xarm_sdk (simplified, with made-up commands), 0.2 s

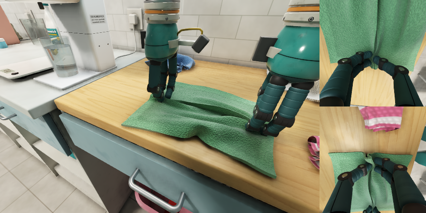R 427 -45 901, -2 0 -100, -100 4 2, 4, tips 0 -11 146, 12 11 147, -12 10 148. L 444 151 899, 2 0 -100, -100 -2 -2, 1, tips 0 9 144, 12 -9 145, -12 -9 146. Base. Head 25 35. Camera 188 37 1060, 74 35 -57, 42 -91 0
right.set_servo_cartesian([426.9, -44.9, 900.7, 178.9, 0.2, -92.0])
right.set_gripper_position(26)
right.move_thumb(0.0, -10.7, 145.8)
right.move_index(11.5, 10.8, 147.4)
right.move_middle(-11.5, 9.6, 147.7)
left.set_servo_cartesian([443.7, 150.5, 899.1, -178.7, -0.3, -88.7])
left.set_gripper_position(8)
left.move_thumb(0.0, 9.3, 143.6)
left.move_index(11.5, -8.8, 145.4)
left.move_middle(-11.5, -9.3, 145.6)
base.move(0.0, 0.0, 0.0)
head.move(25.1, 34.9)

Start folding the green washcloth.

right.set_servo_cartesian([426.9, -44.9, 902.7, 178.9, 0.2, -92.1])
right.set_gripper_position(0)
right.move_thumb(0.0, 3.0, 139.9)
right.move_index(11.5, -1.1, 142.7)
right.move_middle(-11.5, -3.2, 141.9)
left.set_servo_cartesian([443.8, 150.5, 903.1, -178.3, -0.1, -88.7])
left.set_gripper_position(0)
left.move_thumb(0.0, 0.8, 140.0)
left.move_index(11.5, -2.6, 142.9)
left.move_middle(-11.5, -1.9, 142.5)
base.move(0.2, 0.0, 0.0)
